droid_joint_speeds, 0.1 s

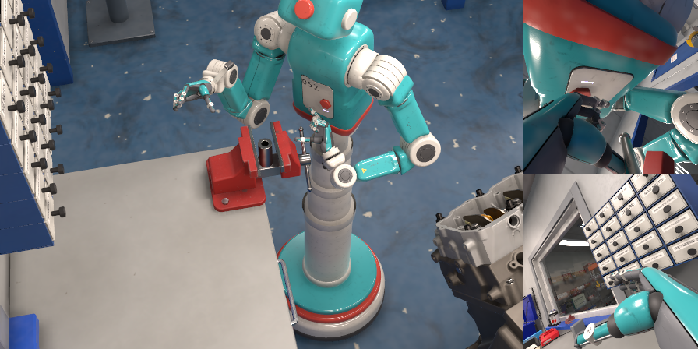R joints 28 2 6 140 16 -58 67, 376 -127 314, 74 67 6, 60 -69 41, 63, tips 10 -8 81, 14 69 82, 3 70 83, -8 70 80, -19 69 68. L joints -8 33 -31 115 -37 79 7, 137 0 108, 21 -94 26, 85 5 -52, 51, tips 3 12 79, 10 -69 82, 4 -29 49, -6 -27 43, -14 -26 39. Torso joints 430. Camera 1281 748 1661, -49 -38 -79, -57 82 -4

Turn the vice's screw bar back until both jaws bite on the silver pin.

[0.01, -0.01, -0.01, -0.02, -0.01, 0.01, 0.00, 0.00, 0.000, 0.000, 0.000, 0.000, 0.000, 0.000, 0.000, 0.000, 0.000, 0.000, 0.000, 0.000, 0.000, 0.000, 0.000, 0.06, -0.27, -0.21, -0.82, -0.16, 0.40, -0.49, 0.37, 0.019, -0.015, -0.003, 0.000, 0.000, 0.000, 0.000, 0.000, 0.000, 0.000, 0.000, 0.000, 0.000, 0.000, 0.000, 0.000]
